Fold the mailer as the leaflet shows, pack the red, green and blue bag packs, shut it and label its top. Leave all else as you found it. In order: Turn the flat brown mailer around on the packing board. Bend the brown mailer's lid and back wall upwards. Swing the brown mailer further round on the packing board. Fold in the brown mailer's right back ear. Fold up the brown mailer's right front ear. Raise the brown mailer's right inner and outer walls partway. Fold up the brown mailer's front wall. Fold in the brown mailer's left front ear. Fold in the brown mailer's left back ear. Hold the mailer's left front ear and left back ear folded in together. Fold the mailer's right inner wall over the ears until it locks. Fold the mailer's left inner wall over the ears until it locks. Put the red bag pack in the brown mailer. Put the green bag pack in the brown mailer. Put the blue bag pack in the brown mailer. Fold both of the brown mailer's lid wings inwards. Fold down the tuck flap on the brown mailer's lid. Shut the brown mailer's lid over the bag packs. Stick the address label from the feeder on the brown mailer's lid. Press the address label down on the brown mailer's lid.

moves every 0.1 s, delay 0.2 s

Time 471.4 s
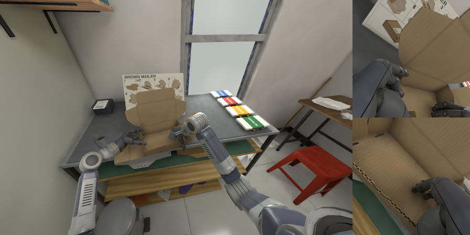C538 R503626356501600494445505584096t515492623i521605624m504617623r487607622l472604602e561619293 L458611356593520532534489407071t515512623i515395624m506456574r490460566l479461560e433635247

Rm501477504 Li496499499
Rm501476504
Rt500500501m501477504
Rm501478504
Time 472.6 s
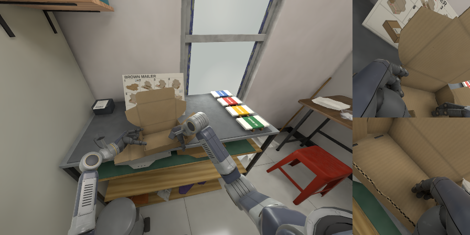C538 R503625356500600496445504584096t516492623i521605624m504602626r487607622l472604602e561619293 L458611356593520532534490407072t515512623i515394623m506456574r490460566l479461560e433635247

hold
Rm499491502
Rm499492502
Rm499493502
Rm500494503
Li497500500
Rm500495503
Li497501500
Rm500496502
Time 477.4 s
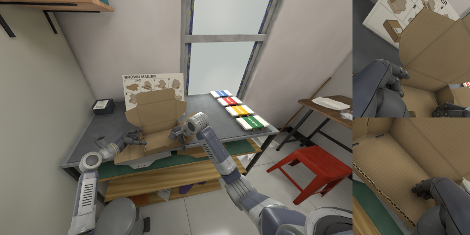C538 R503625356501600495445505584096t516492623i521605624m504606625r487607622l472604602e561620293 L458611356593520532534489407065t516509623i515403626m506456574r490460566l479461560e433635247

Rt499497500 L499508504506500502500i500502500
Rt499496500 L499509504506500502500m500500497r500500497l501500497
L499509504506500503500m500500497r500500497
Rm499507500 L500510504506501503500t494499500m500500497l501499498
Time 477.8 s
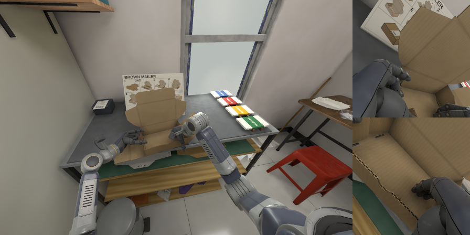C538 R503625356501600495445505584096t515490623i521605624m504606626r487607622l472604602e561620293 L457612357592520533534497406053t520500625i516407627m506456572r491460564l479461558e434635246

L500510504504501502500t493501500i499499500m500500497r499499498l500499498
Lt492503499i499498499
Lt491505499m500500501
Lt491504499m500500501r500500501l500500501
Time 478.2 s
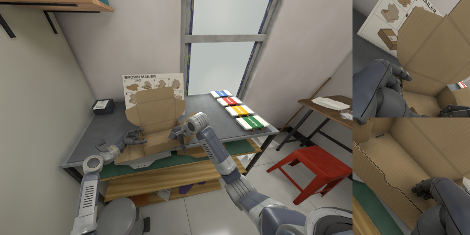C538 R503625356501600495445505584096t515488623i521605624m504606625r487607622l472604602e561620294 L457613358592519534534506406050t524497626i517406627m506456568r490459561l479460555e435635246

hold
Rm500507500 Lt491505499m500500501
Li498500500r500500501
Li498499500m500500502r500500501l501501501
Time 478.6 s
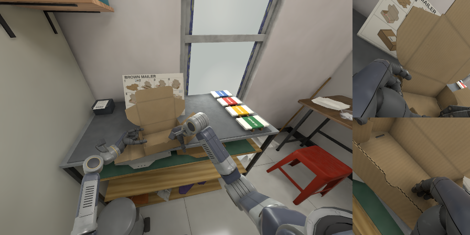C538 R503625356501600495445505584096t515488623i521605624m504606625r487607622l472604602e561620294 L457613358592519535534506406052t525497626i517405626m506456569r490459562l478460556e435635246

Lm500500502r500500502
Lt490505499l500500501
Lm500500501l500500501
Lm500500501r500500501l500500501
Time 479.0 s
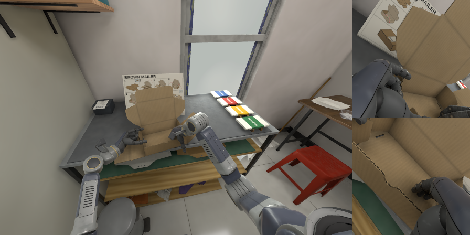C538 R503625356501600495445505584096t515488623i521605624m504606625r487607622l472604602e561620294 L457613358592519535534506406054t525499625i517403626m506456571r490459563l479461557e435635246

hold
Lm500500501r500500501
hold
Rm500507499 Li498500500l500500501
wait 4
Rm500507501 Lm500500501
hold
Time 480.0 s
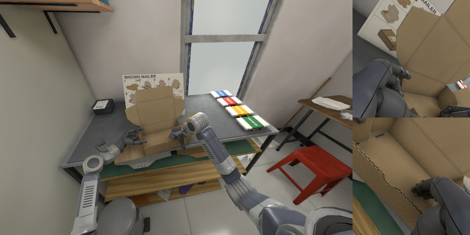C538 R503625356501600495445505584096t515488623i521605624m504606625r487607622l472604602e561620293 L457613358592519535534506406055t525500625i517402626m506456573r490459565l478461559e435635246

hold
hold
hold
Rm499507500
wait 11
Rm500507500
hold
hold
hold
hold
hold
hold
hold
Rm500507501
hold
hold
Rm500507500
hold
R501506498
R502496495495498498500
R502481497500494501500m500505499e505492509
R502466501506490505500m500498499e508490509
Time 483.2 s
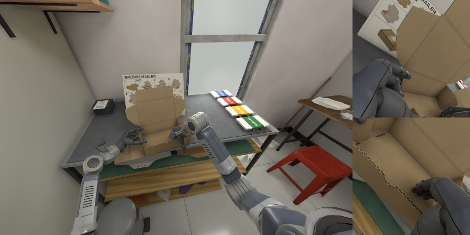C538 R504624354502600493445507583096t515488623i521605624m504612626r487607622l472604602e561619294 L457613358592519535534505406055t525500625i518403626m506456573r490459565l478461559e435635245

R504460504510488507500m500494500e509491507
R506462505511488508500 L502507499
R512467508511488509500
R520471511510489510500
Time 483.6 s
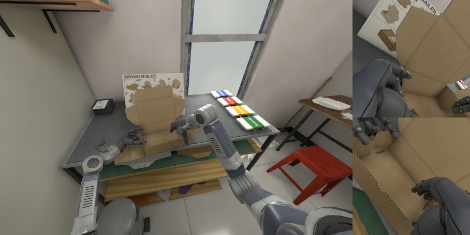C538 R505609356493600506432491573096t515488623i521605624m504608625r487607622l472604602e565615296 L457613357592520535534506406056t525500625i518402626m506456573r490459565l478461559e435635244

R529475513509489511500m500499500
R534478514509489512500
R535479514509489513500
R535479514509490512500
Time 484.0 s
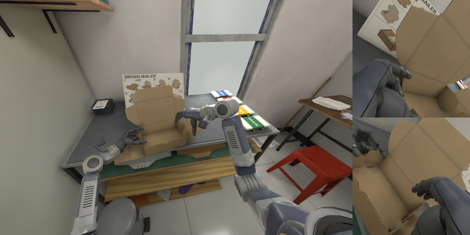C538 R518596362472594519424466555096t515488623i521605624m504607626r487607622l472604602e571615295 L457613357592520535534506406056t525500625i518402626m506456573r490459565l478461559e435635244

R530483512507491510500
R522487509505493508500
R512493505503496505500
R505498502
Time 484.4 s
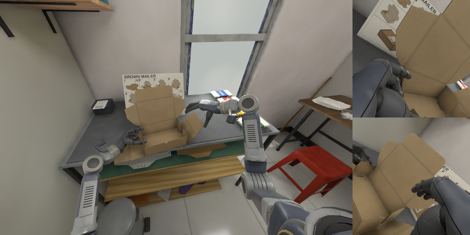C538 R528589367457587523424452543096t515488623i521605624m504606626r487607622l472604602e575613295 L457613357592520535534506406056t525500625i518402626m506456573r490459565l478461559e435635244

hold
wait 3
R499500499
R498500498
hold
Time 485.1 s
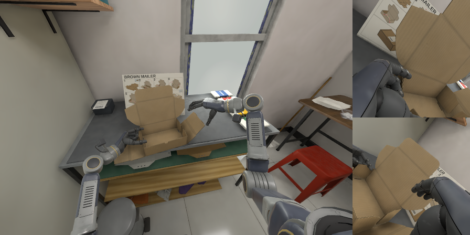C538 R530589368456587523424450541096t515488623i521605624m504606626r487607622l472604602e575613295 L457613357592520535534506406056t525500625i518402626m506456573r490459565l478461559e435635244

hold
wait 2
Ri501500500r500496500
Ri502500500m501500500r500475499l501488505
Rm502500500r501442480l504457504
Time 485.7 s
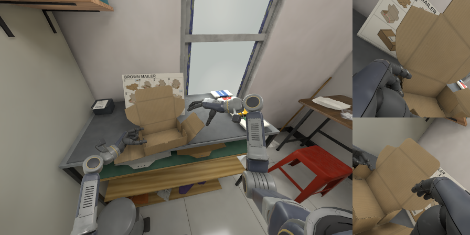C538 R529589367456587523424450541096t515488623i521605624m504606626r487606622l472604602e575613295 L457613357592520535534506406056t525500625i518402626m506456573r490459565l478461559e435635244

Ri502501500r502441455l507438481
Rr503464450l506451455
Rr502490468l503479458
Rl500499476
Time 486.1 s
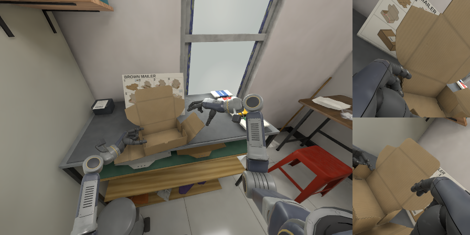C538 R529589367456587523424450541096t515488623i524606624m506606626r489540581l478540585e575613295 L457613357592520535534506406056t525500625i518402626m506456573r490459565l478461559e435635244

Rl501500495
R502501501501500500500t500505502i500490502m500494500r500501496l501500496
R508503505502501502500t500512502i500484502m500488500
R516505511502501504500t500511501i500486501m500489500l500501498
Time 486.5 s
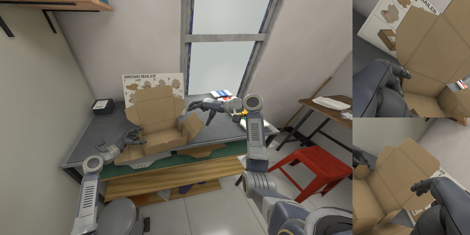C538 R530589368456586524424449541096t515490624i524600625m506603626r490540568l479538561e575613295 L457613357592520535534506406056t525500625i518402626m506456573r490459565l478461559e435635244

R525508516503502505500t500512500i500490500m500489500r500500499
R531511520504502507500t500509500i500491500m500488500
R532514521504502507500t500511500i500490500m500488500
R526518518504500506500t500511500i500490500m500488500
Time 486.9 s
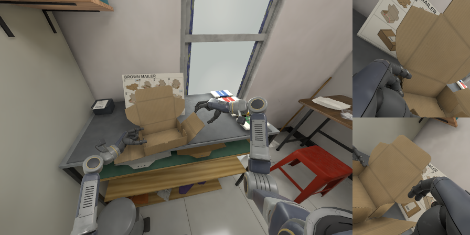C538 R540592374450582529429442540069t515504625i524587626m506590626r490540566l479539560e576613294 L457613357592520535534506406056t525500625i518402626m506456573r490459565l478461559e435635244

R513525511502497504500t500510500i500489500m500488500
R502530505501494502500t500510500i500487500m500488500
R494531500501492501500t500509500i500493500m500489500
R489526498500490500500t500510500i500495500m500494500
